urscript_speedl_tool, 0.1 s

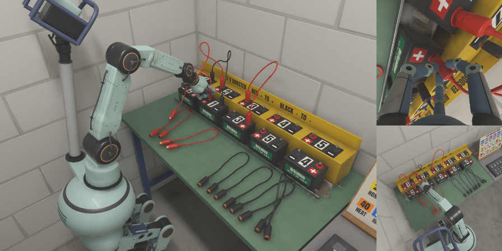R 65 811 1338, 48 78 40, 62 -63 46, 17, tips 0 -9 141, 18 12 145, -16 10 145. Base. Camera 949, -3 61 80, 100 5 0

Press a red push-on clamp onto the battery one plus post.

speedl(in_tool([-0.002, -0.005, 0.009, 0.00, 0.00, 0.00]), a=5)
rq_move(252)
set_thumb([0.000, 0.000, 0.000])
set_index([0.000, 0.000, 0.000])
set_middle([0.000, 0.000, 0.000])
set_base([0.000, 0.000, 0.00])
